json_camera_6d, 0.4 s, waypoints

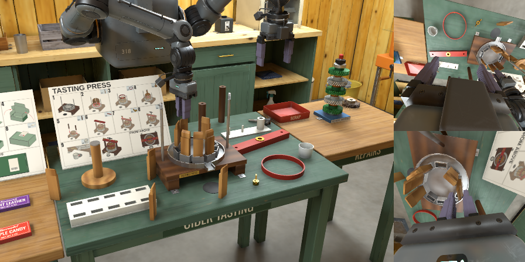R -48 -61 1415, 0 91 42, -67 -32 68, 21. L 254 -233 1311, -1 91 42, -92 16 -37, 94. Base. Camera 1518, 1 -91 -42
{"right": {"position": [-0.048, -0.061, 1.415], "rotation": [-0.746, 0.277, -0.605, -0.665, -0.316, 0.676], "gripper": 0.021}, "left": {"position": [0.254, -0.233, 1.311], "rotation": [0.400, 0.391, -0.829, -0.916, 0.162, -0.366], "gripper": 0.094}, "base": [0.000, 0.000, 0.000]}

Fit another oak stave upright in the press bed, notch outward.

{"right": {"position": [-0.136, -0.095, 1.351], "rotation": [-0.683, 0.448, -0.576, -0.723, -0.304, 0.620], "gripper": 0.030}, "left": {"position": [0.254, -0.233, 1.311], "rotation": [0.400, 0.391, -0.829, -0.916, 0.162, -0.366], "gripper": 0.094}, "base": [0.000, 0.000, 0.000]}
